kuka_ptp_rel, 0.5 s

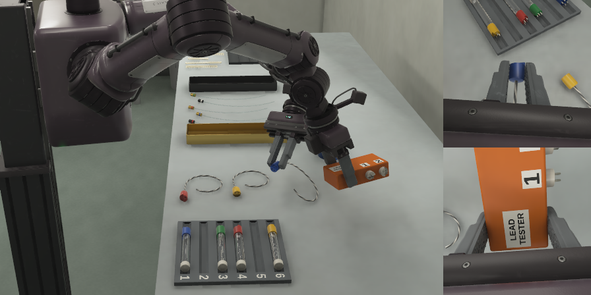R joints -40 136 32 109 -55 5 138, 550 -306 124, 36 -11 -93, 9 -98 15, 64. L joints 99 3 -118 70 -20 59 -127, 449 -175 101, -51 -62 -60, -71 69 -10, 18. Torso joints 656. Camera 65 -1344 727, 19 88 -43, 98 -22 0

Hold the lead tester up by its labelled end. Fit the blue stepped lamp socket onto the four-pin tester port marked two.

R: PTP_REL {A1 11.22, A2 -1.71, A3 -1.13, A4 6.52, A5 -0.79, A6 -5.59, A7 -39.27}
R: GRIP(53.8)
L: PTP_REL {A1 6.66, A2 3.24, A3 4.13, A4 2.72, A5 -3.36, A6 -0.89, A7 5.55}
L: GRIP(0.3)
